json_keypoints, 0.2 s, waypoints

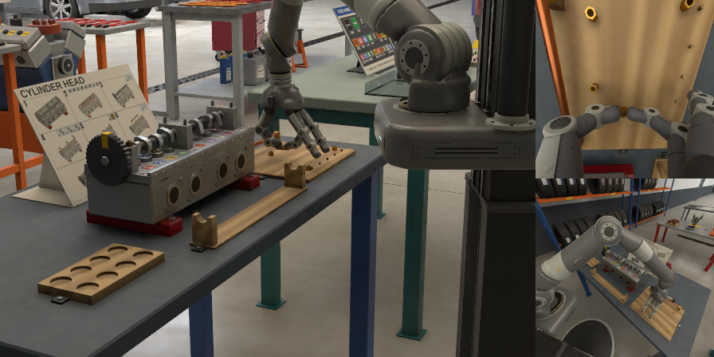R 361 -533 46, -4 2 -100, -90 44 5, 8, tips 0 -18 157, 30 108 170, 0 13 159, -30 109 169. Base. Camera 327 1646 614, 3 -96 -29, -100 -3 -1
{"arm": {"points": [365.9, -535.4, 165.5, 373.2, -539.2, 44.9, 347.9, -526.8, 46.3], "thumb": [0.0, -18.4, 157.3], "index": [30.3, 107.6, 169.9], "middle": [0.0, 13.1, 159.5], "ring": [-30.3, 109.2, 169.4]}, "base": [0.0, 0.0, 0.000]}

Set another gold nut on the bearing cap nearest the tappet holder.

{"arm": {"points": [385.4, -508.7, 206.3, 388.8, -510.4, 85.9, 370.8, -501.7, 86.9], "thumb": [0.0, -14.1, 155.1], "index": [30.3, 99.6, 173.9], "middle": [0.0, 6.0, 156.4], "ring": [-30.3, 106.2, 170.4]}}
